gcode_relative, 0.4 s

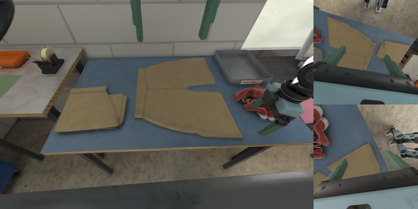R 399 -397 935, -1 8 -100, -94 33 4, 110. L 429 -51 1227, 0 0 -100, 0 100 0, 110. Base. Head -4 52. Camera 177 -5 1331, 62 -4 -79, -7 -100 0

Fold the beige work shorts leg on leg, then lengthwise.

T1 G91 G1 X12.0 Y17.9 Z-19.2 A-3.1 B-0.6 C12.2 S110.0
